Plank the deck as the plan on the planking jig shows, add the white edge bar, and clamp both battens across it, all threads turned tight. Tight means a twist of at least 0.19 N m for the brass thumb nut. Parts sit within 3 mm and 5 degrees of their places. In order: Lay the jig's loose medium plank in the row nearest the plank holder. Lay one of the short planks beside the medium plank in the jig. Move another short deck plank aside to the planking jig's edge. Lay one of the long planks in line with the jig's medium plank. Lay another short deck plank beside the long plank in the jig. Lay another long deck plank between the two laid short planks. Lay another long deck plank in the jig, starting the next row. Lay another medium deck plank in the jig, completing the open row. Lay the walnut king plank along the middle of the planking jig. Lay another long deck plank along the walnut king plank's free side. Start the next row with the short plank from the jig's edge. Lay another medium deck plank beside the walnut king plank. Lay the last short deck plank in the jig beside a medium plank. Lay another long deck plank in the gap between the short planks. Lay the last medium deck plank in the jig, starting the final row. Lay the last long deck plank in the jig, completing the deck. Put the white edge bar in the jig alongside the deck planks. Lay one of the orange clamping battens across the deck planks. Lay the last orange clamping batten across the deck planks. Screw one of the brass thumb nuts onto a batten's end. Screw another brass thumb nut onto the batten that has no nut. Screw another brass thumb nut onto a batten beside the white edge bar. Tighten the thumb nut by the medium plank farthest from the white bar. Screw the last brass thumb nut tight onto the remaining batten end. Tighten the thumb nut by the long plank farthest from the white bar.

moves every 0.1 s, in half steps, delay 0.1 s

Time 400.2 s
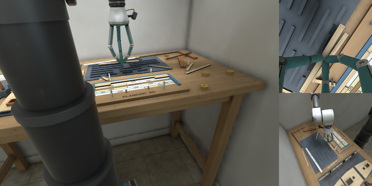C529 R481544398496600507522507403002t500488699i503503699m495503699e571448385

R563510390502500502500
R546520415
R530530444
R514528468
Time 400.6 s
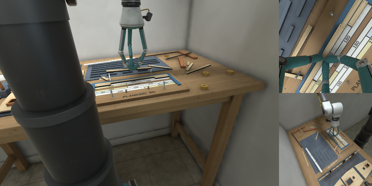C529 R491546380494600508522509403002t500488699i503503699m495503699e579445376

hold
hold
hold
hold
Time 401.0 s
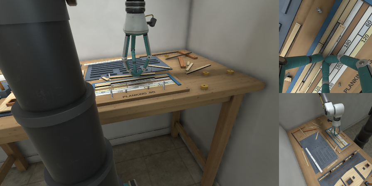C529 R493549377494600507522509403002t500488699i503503699m495503699e580446376

R498510500498500498500
R498522500
R498528500498500498500
R498524500
R500514498
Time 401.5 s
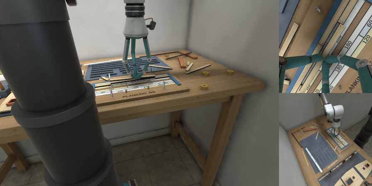C529 R493553378495600506522507403002t500488699i503503699m495503699e578448376

R502506498500500498500
R502502498501500494500
R498504500503500492500
R496502501
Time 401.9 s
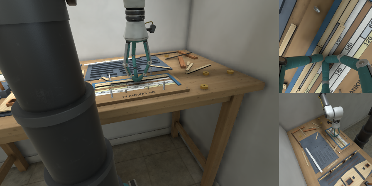C529 R493555378497600506522507403002t500488699i503503699m495503699e577449377

R495502503501500496500
hold
hold
hold
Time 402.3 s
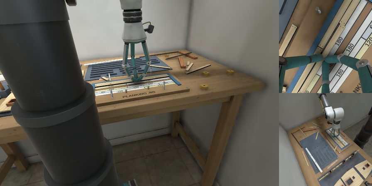C529 R493555379500600507522507403002t500488699i503503699m495503699e576451377

Rm516490492
R500496498t500508497i491493495m509494495
Rt500498500i504501499m497502499
R500494498t500492501i514507500m488507500
R504480499t500491501i514507501m488507501
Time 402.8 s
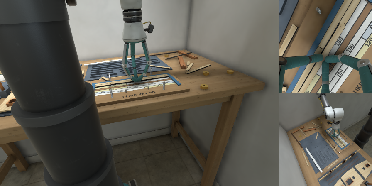C529 R493555379500600507522507403011t500485699i508505698m491505698e576450377

R514464504500498500500
R546464518500494500500t500498500
R582474533498490500500
R617486546498486500500
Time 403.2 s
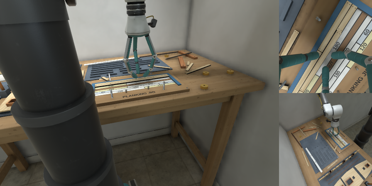C529 R500550382499600507525506403028t500479699i518510700m483510699e582442374

R638492557496482499500
R647496562496480499500
R649498565496478499500
R649498563496476499500
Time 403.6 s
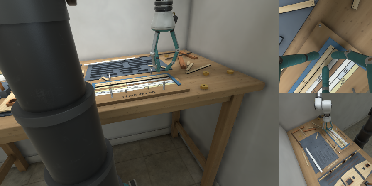C529 R525550393499600504536504407029t500479699i518510700m483510699e593426363

R649496563496476499500
R647496564498476498500
R645496564498478498500
R632498556498480498500
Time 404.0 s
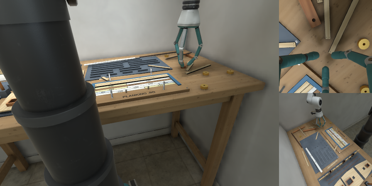C529 R551549404500600501549501413029t500479699i518510700m483510699e597416356

R615498548498486500500
R584506536500490500500
R556514522500494498500
R529514510
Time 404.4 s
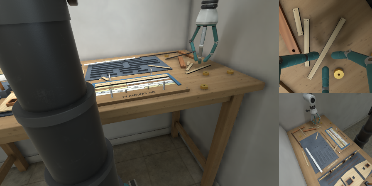C529 R569551412500600500555500416029t500479699i518510700m483510699e598415355

hold
hold
hold
hold
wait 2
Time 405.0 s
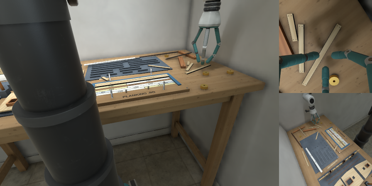C529 R570552412500600500555500417029t500479699i518510700m483510699e598416355

R494496497
hold
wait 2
R498506498
R498516498
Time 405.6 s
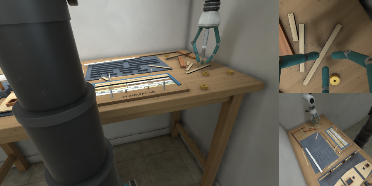C529 R570552412500600500555500417029t500479699i518510700m483510699e598416355

R498524498
R496524497
R496522497502498500500
R498518498
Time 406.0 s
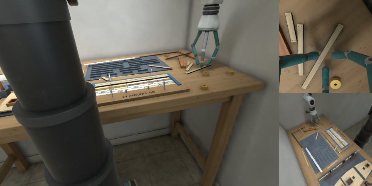C529 R570556413500600500555500417029t500479699i518510700m483510699e597419357

R498512498
R498508498500500500500
hold
hold
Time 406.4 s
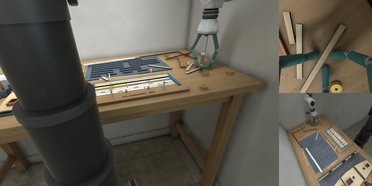C529 R570559413500600501556500417029t500479699i518510700m483510699e596420358

hold
Rt500502500i497499500m502499500
Rt500504500i495498500m504498500
Rt500504500m504498500
Rt500504500i496497500m504498500
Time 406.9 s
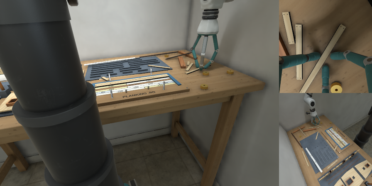C529 R570559413500600500556500417021t500482699i514508700m486508699e596420358

Rt500504500i496497500m504498500
Rt500504500i496497500m504498500
Rt500499500i496497500m504497500
Rt500499500i495497500m504497500
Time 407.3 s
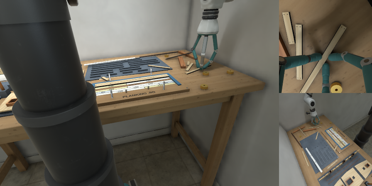C529 R570559413500600501556500417014t500484700i510507700m490507700e596420358

Ri495496500m504497500
Ri495496500m504497500
Ri495496500m504497500
Rt500502499i498498498m501498499
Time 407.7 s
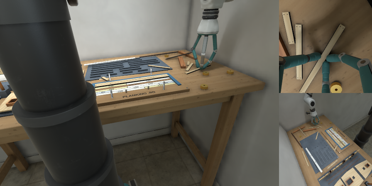C529 R570559413500600501556500417008t500482700i506504700m494504700e596420358

Rt500507498i492495496m507495497
Rt500509497i491494495m508494495
R497496495m508495496
R495482495
R491466493500502500500t500505498i490494496m509495496
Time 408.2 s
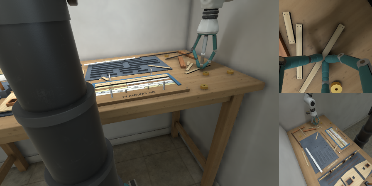C529 R569558412500600500556500417003t500487698i504503699m495503699e596420357

R474442484500504500500t500507498i489494495m510494496
R450432469502508502500t500508498i488493495m512494495
R418446452502514502500t500509497i487492494m513493494
R392472437504518503500t500510497i485491494m514492494
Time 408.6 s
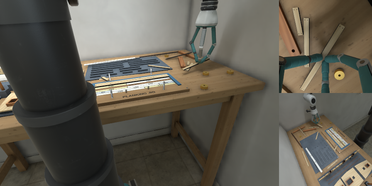C529 R562549408499600501552502415003t500487698i504502699m496502699e598413354

R375490428504522503500t500511496i484491493m516491493
R367496423503524505500i484491492
R367498421503526505500
R369498422504526503500
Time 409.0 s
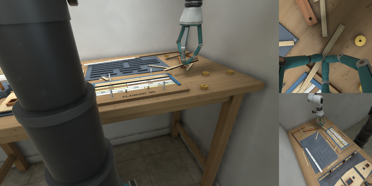C529 R540548396498600504540505408002t500487698i504502699m496502699e597416356

R371498424504524503500
R375498428504522503500e476556543
R386498436504520503500
R403498444504516501500
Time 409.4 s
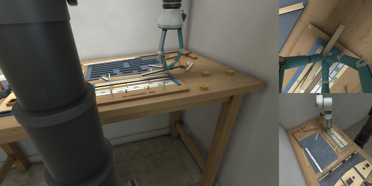C529 R518548383497600507527508404002t500487698i504502699m496502699e593426363

R429506458502510500500
R451514471500506500500
R474512482
hold
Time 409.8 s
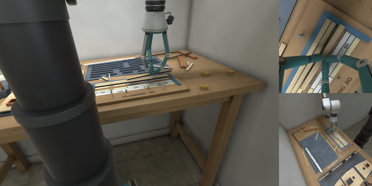C529 R508550378497600508522508403002t500487698i504502699m496502699e588435369

hold
hold
R498498498502500500500
hold
R500500498499500504500
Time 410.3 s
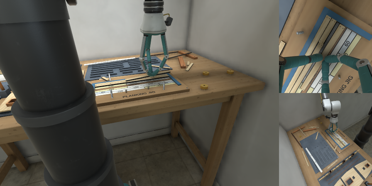C529 R508550377497600508522509403002t500487698i504502699m496502699e588435369

R504502499498498512500
R506508501498498514500
R504516499
R500522498
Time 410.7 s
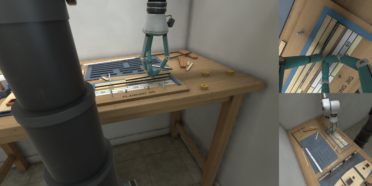C529 R508551378491599507522509403002t500487698i504502699m496502699e590432366

R498522498
R498516500
R502510500
R502504500500500498500
